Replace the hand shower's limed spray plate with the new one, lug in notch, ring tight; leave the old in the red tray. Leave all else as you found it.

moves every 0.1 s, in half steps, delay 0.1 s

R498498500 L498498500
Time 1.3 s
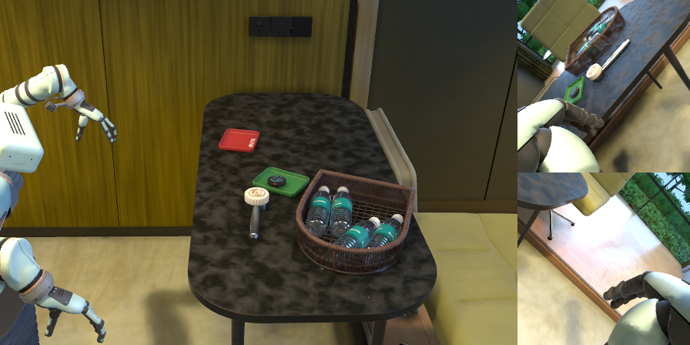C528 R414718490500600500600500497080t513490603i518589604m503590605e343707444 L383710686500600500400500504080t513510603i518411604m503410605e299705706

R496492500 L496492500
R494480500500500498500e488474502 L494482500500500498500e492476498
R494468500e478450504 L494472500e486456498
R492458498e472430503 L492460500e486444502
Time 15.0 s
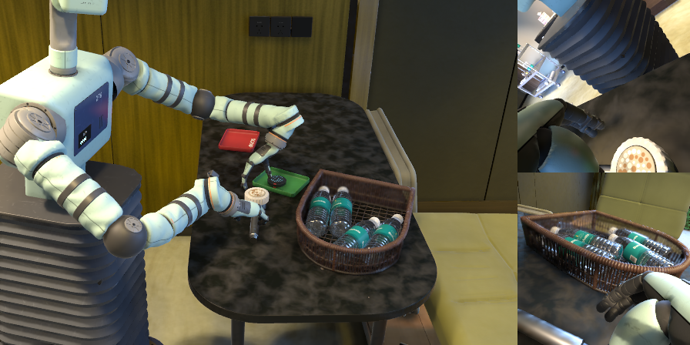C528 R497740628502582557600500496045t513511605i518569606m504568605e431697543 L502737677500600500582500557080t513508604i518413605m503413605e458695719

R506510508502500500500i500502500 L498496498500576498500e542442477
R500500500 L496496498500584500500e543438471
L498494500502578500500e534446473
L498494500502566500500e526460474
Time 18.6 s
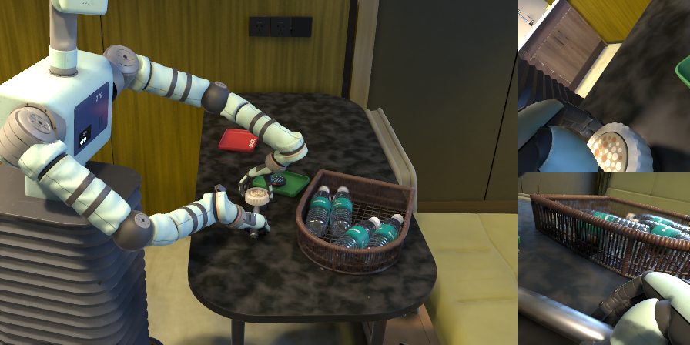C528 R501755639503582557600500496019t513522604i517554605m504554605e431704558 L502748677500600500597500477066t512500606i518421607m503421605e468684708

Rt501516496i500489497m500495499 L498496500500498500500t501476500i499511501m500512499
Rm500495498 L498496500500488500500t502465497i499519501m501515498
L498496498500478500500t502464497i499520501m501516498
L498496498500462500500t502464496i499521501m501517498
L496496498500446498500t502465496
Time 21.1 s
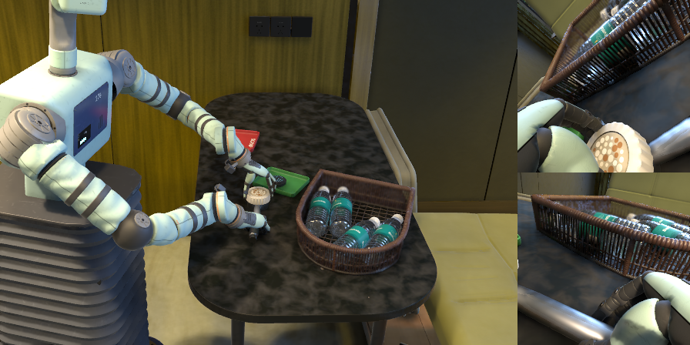C528 R500755640503582557600500496019t513522604i517554606m504554605e431704558 L503748676500600499404500473064t514498606i519421607m503421605e438705732

L498498502504434500500t499489501i499506501m500505500
L498498502504456500500t500500501i500499500m500499500
L498496502502478500500t500500501i500498500m500498500
Lt500499500i500498500m500497500
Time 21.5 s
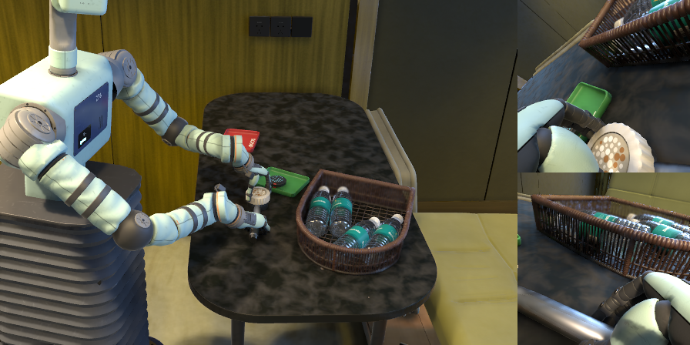C528 R500755640503582557600500496019t513522605i517554606m504554605e431704558 L503748677500600500429500429068t514502606i519421607m503422605e436717715

L498498500t500498500i500498499m500497500
Lt500499500m500497500
L498496500500502500500t499498501m500499500
L498478498500514500500t499502500i499496499m500493500
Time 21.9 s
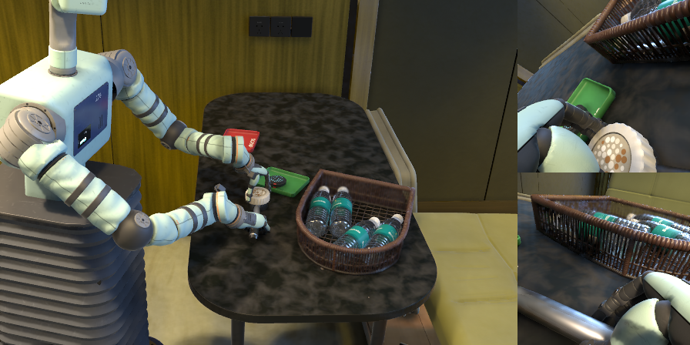C528 R500755640503582557600500496019t513522604i517554605m504554605e431704558 L503748677500600500431500427073t515504605i519419607m503418605e436718713

L496462496500532500500t498504499i499492498m500493500
L498468498500560500500t498506498m500494500
L498486498500586500500t499504499
L498496500498600502500
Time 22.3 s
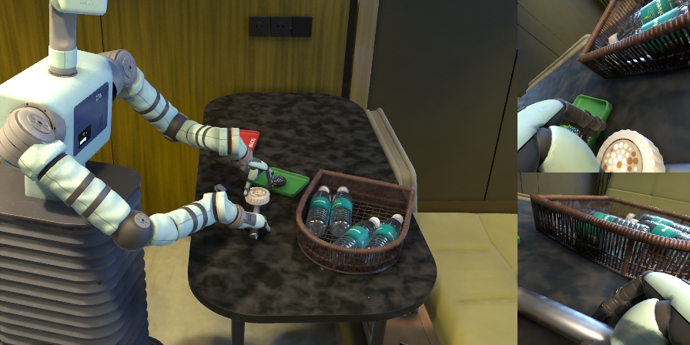C528 R501755639503582557600500496019t512522604i517554605m504554605e431704558 L503743676500600501411501454080t513509604i518413605m503411605e438708728

L496498500498606502500t500501500
L496496500498608500500i500498499
L498496498498610500500
Rt500519494i501486495m500495498 L498496498498608502500
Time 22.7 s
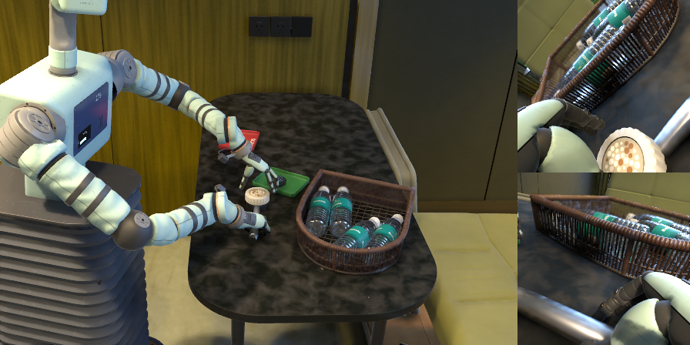C528 R501755639503582557600500496019t512522604i517554605m504554605e431704558 L502743676500600501402499522080t513510603i518413605m503410605e437694742

Rt499515496i501488496m500496499 L500496500498604500500
L502496502498602500500
Rt500518494i499487495m500495498 L502494502498602500500
Rt500521493i499485494m500494497 L500492500498604500500
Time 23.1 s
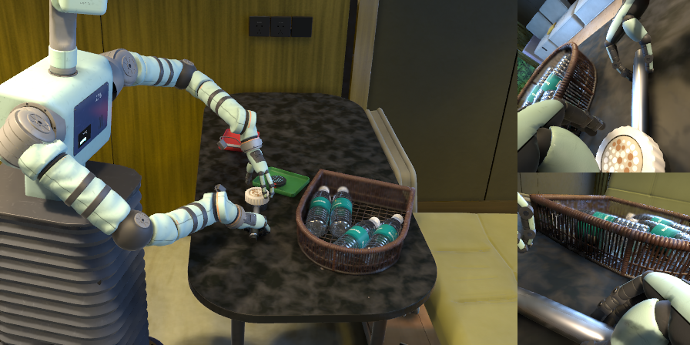C528 R501755639503582557600500496019t512522605i518554605m503554605e431704558 L502743676500600502448498585080t513510603i518415605m503410605e442680746

Rt501522492 L500494496498606500500
Rt501522493 L498496496498608502500
L498496496498608502500
Ri498484494 L498496498500608500500
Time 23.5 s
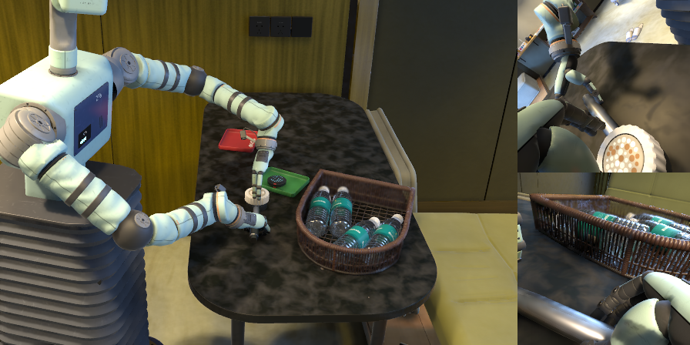C528 R501755639503582557600500496019t512522604i519554605m503554605e431704558 L503743676500600500525500597080t513510603i518415605m503410605e451684736

L498496498502608500500
L498496498502610500500
Rt501521493m501494498 L498496498502608500500
Rt500515496i500488496m501496499 L498496500502598498500
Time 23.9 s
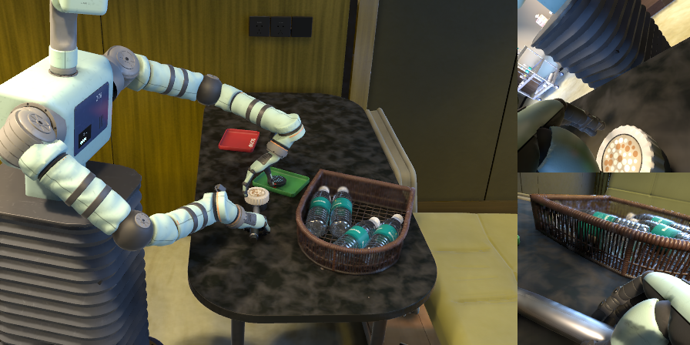C528 R501755639503582557600500496019t512522604i517554605m503554605e431704558 L503743676500600498588501548080t513510603i518415605m503410605e463684720

L498496500504586498500t500496501i500499500m500501500
Rt500517495i500487496m500495498 L498512500504564500500t500491501i500503500m500505500
Rt501520494i499486495 L498532498502540500500
Rt501522493i499484494m500494497 L496528498502522500500t500494500i500503500m500505500
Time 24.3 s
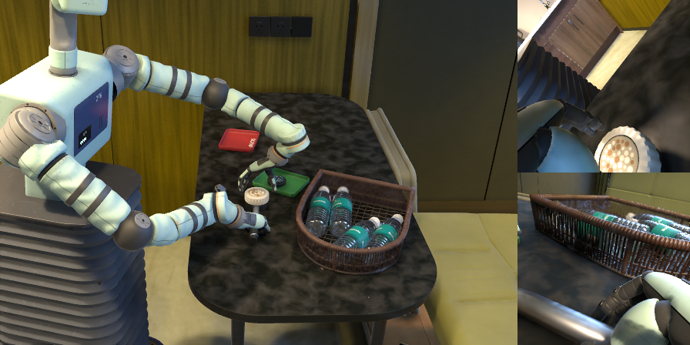C528 R501755639503582557600500496019t512522605i518554605m504554605e431704558 L503745676499600499599500483076t513504604i518416606m503413605e468684708

L496512500t499495500i500499500m500505500
Rm500494498 Lt499494500m500505500
Lt500494500m500505500
Lt500497500i500502500m500501500
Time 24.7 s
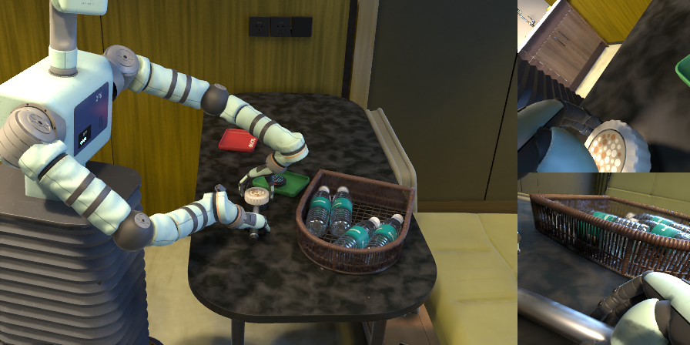C528 R501755639503582557600500496019t512522605i519554605m503554605e431704558 L503748676499600500597501477069t513498604i518415605m503418605e468686707

L498496500500484498500t501488500i500509501m500504500
L498496500500462498500t501479499i500515502m500508500
L498496500500438500500t502473498i499516502m500510500
L498496500500416500500i499515502m500510500
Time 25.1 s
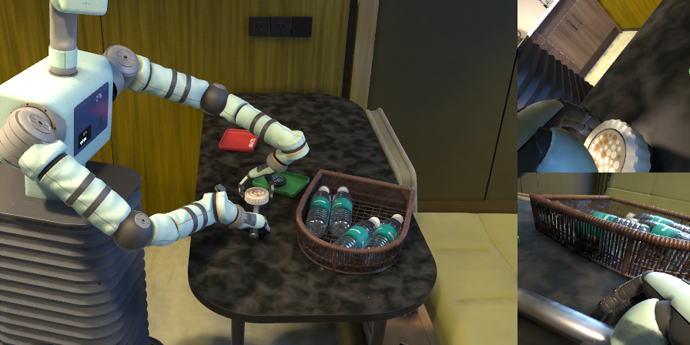C528 R501755639503582557600500496019t512522605i519554605m503554605e431704558 L503748676500600500600500504065t513496605i518418606m503418605e467686710

L496496500500404500500t502473497i499517501m500512500
L496496502498398498500
L496496500498396498500
L496496500500396500500
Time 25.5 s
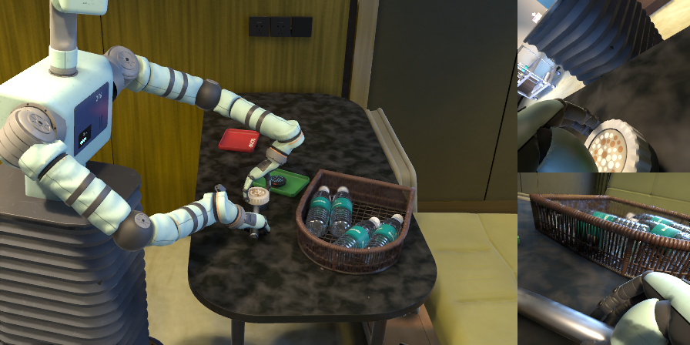C528 R501755639503582557600500496019t512522605i519554605m503554605e431704558 L502748677500600500576500564064t513496605i518419606m503419605e462687720

L498496500500396500500
L498498500498396500500
L496498500498396498500
L494498500500396498500
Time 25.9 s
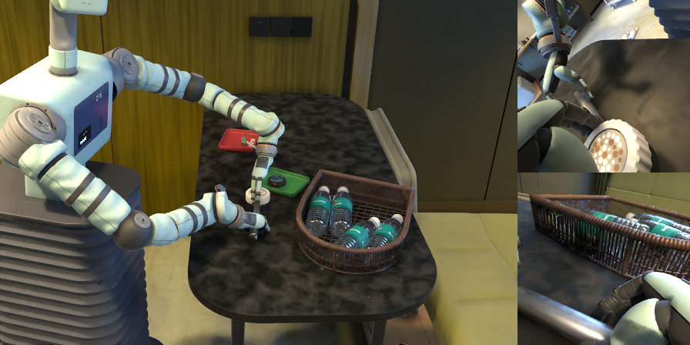C528 R501755639503582557600500496019t513522605i519554605m503554605e431704558 L502748677500600500507500600064t513496605i518419606m503419605e449688736

L496498500502396500500
L494498498500398500500
L494498496500400500500e470522511
L494498496500400500500
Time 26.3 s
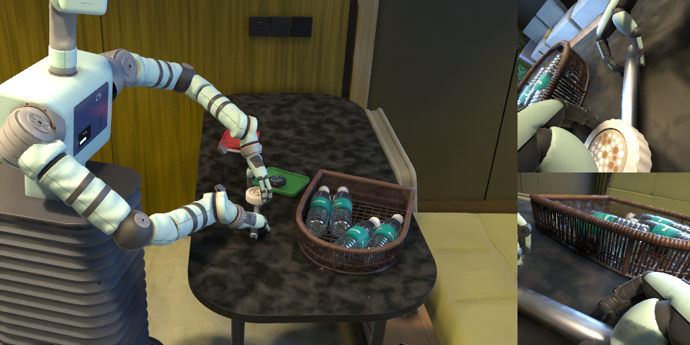C528 R501755639503582557600500496019t513522605i519554605m503554605e431704558 L502748677499600500435499576064t513496605i518419606m503419605e440684746

L498498496502398498500t500473496
L500498498502396498500
L500498498502394498500
L500496498502394498500
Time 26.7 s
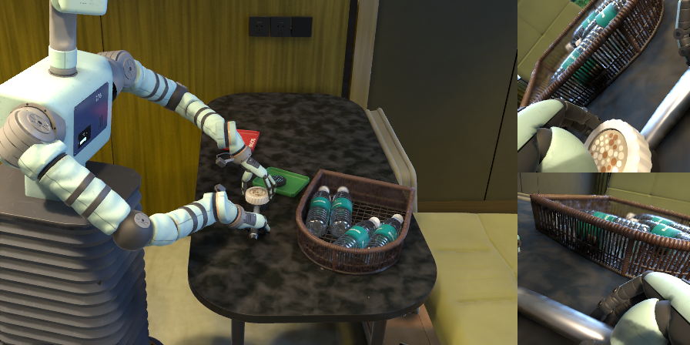C528 R500755639503582557600500496019t513522605i519554605m503554605e431704558 L502748676499600499400499499064t513496605i518419606m503419605e434703737

L500496498504400500500
L500494498504408500500
L498488498504426500500
L498480498504450500500
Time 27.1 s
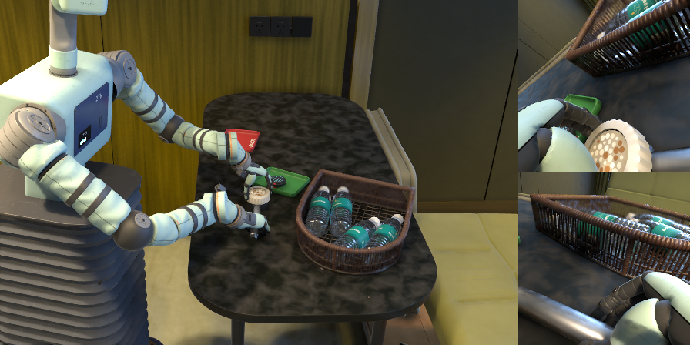C528 R501755640503582557600500496019t513522605i519554605m503554605e431704558 L502748676500600499420499441064t513497604i518420606m503420605e434716720

L496482500502474500500
L496488502502490500500
L498492502
Li499514501m501509500
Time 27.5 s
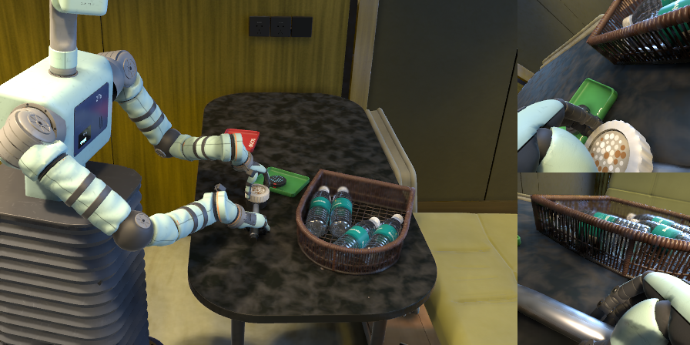C528 R501755640502582557600500496019t513522605i519554605m503554605e431704558 L502746676500600500432500427064t513497604i518420606m503420605e432723708

hold
Rt501521493i498483493 L498498500
L498504500t500474498i499513501m500508500
L498506500t500488500i499506501m500504500
L498504500t500501500i500499500m499500500
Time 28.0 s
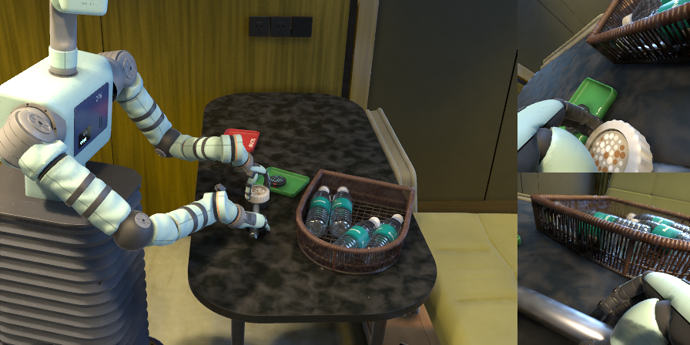C528 R501755640502582557600500496019t514522605i519553605m503554605e431704558 L502747676500600500432500427064t513497604i518420606m504420605e432722708

Lm500499500
Lt500501500i500498500m500498500
L500482500500512500500t500501500i500498500m500497500
L502462502500528500500t500503500i500496500m500496500
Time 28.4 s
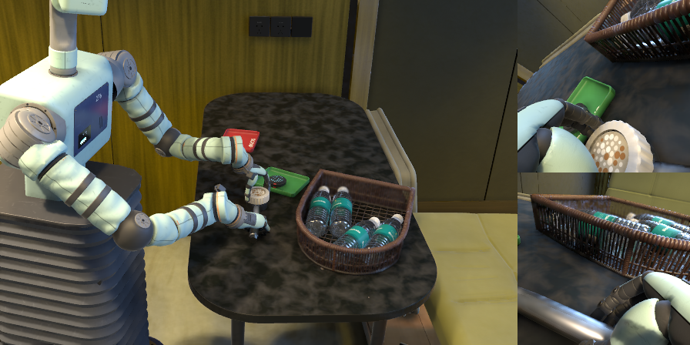C528 R501755639503582557600500496019t513522605i519553605m503554605e431704558 L502748676500600500431500428070t513501604i518418606m503418606e432722710

L500464504500554500500t500511499i500495499m500493500
Ri498484494 L498482502500582500500t500511498i499495499m500494500
Rt500515496i498488496m501496499 L498496500500598502500t500507499
L498498500498606502500t500502500
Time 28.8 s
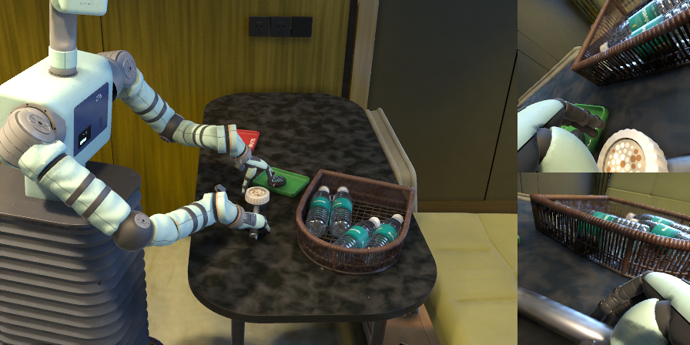C528 R501755639503582557600500496019t513522605i518553605m503554605e431704558 L502743677500600501409501459080t513510603i518412605m503412606e434714724

L498496498498608502500
Rm500496498 L496496498498610500500t500499501
L496498498498610500500
L498496500498608502500
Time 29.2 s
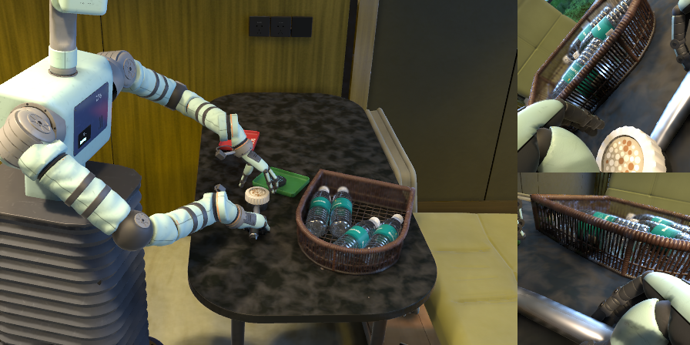C528 R501755639503582557600500496020t513522605i517554605m504554605e431704558 L502743677499600501407499538080t513512603i518413605m503411606e434695743

L502494502498606502500
L502494502496608500500
Rt500516496 L500494498496608500500
L500494496498608500500
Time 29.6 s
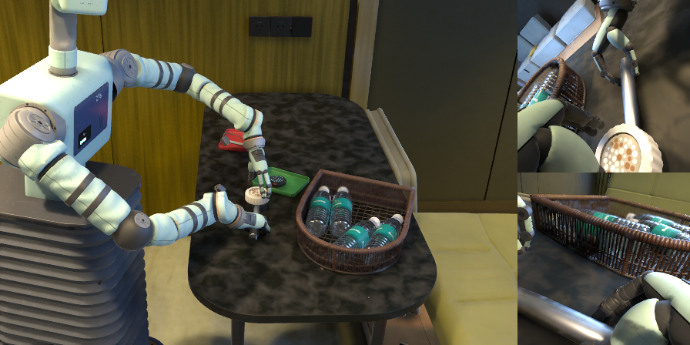C528 R501755639503582557600500496020t513521605i517554605m504554605e431704558 L502743677500600502464499593080t513511603i517413605m503411606e441684745

Rt501519494i500486495 L498494496498610500500
Rt501521493i500485494m500495498 L498494496498610502500
Rt501522493i500484494m500494498 L498496498500608502500
L498496498502608500500
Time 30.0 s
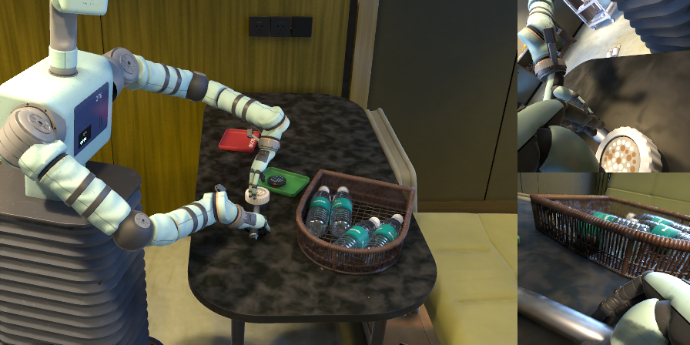C528 R501755639503582557600500496019t513522605i518554605m504554605e431704558 L502743677500600499544501590080t513511603i517413605m503411606e453686732

L498496498502608500500
L498496498502608500500
L498496498502600498500
L498496498502586498500t500497501i500501500m500501499
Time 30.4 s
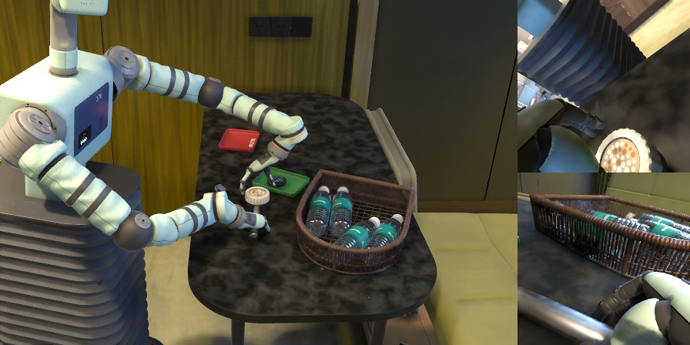C528 R501755639503582557600500496019t513522605i518553605m504554605e431704558 L502743677500600499595501530080t513511603i517413605m503411606e465684717

L498512498502564500500t500493502i500505501m500505500
L496532500502542500500i500504500
L496528500502522500500i500501499m500505500
L498510498t500497500i500494498m500505500
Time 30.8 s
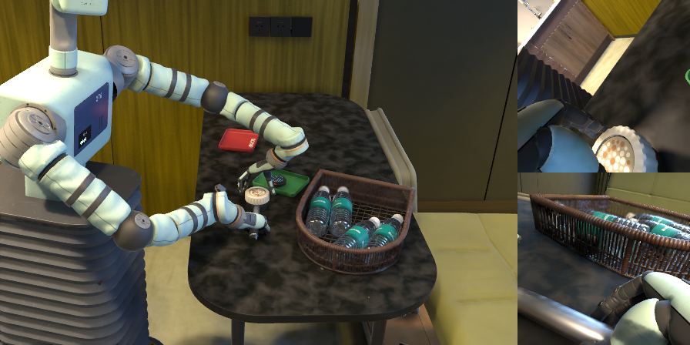C528 R501755639503582557600500496019t513522605i518553605m504554605e431704558 L502746677500600499598500480076t513506604i517419607m503415605e467686709

Lt500502500m500505500
Lm500505500
Li501496499m500505500
Lm499500500
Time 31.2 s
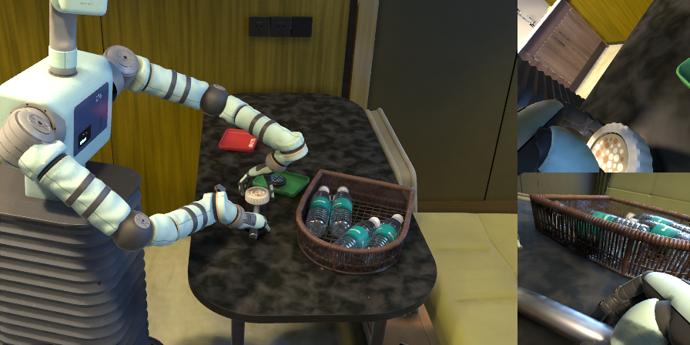C528 R500755639503582557600500496019t513522605i518553605m504554605e431704558 L502748677499600500597501477075t513506605i517416606m504420605e468686708

Lt500492502i500503501m500502500
Lt500481503i500510503m500505500
Lt500473502i499516503m500509500
hold
